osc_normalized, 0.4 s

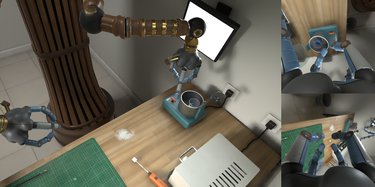R 616 -327 1040, 1 71 -71, 71 50 50, 39, tips 0 -29 179, 29 0 179, 0 29 179, -29 0 179. L 723 300 1064, 3 2 -100, -82 -57 -3, 14, tips 0 17 179, 146 0 158, 0 -17 178, -143 0 160. Camera 1150 -360 1762, -49 45 -74, 61 79 8

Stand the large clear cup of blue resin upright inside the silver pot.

done
